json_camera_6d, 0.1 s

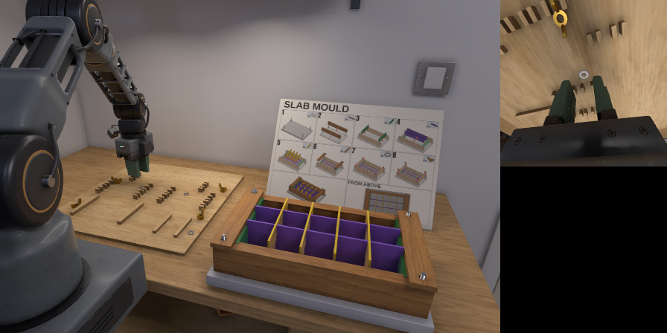R -325 9 983, -1 92 40, 41 -36 84, 28. Base. Camera 463, 1 -92 -39
{"arm": {"position": [-0.325, 0.009, 0.983], "rotation": [-0.911, -0.171, 0.375, 0.412, -0.358, 0.838], "gripper": 0.028}, "base": [0.000, 0.000, 0.000]}

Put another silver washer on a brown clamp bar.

{"arm": {"position": [-0.324, 0.013, 0.984], "rotation": [-0.911, -0.171, 0.375, 0.412, -0.358, 0.838], "gripper": 0.028}, "base": [0.000, 0.000, 0.000]}
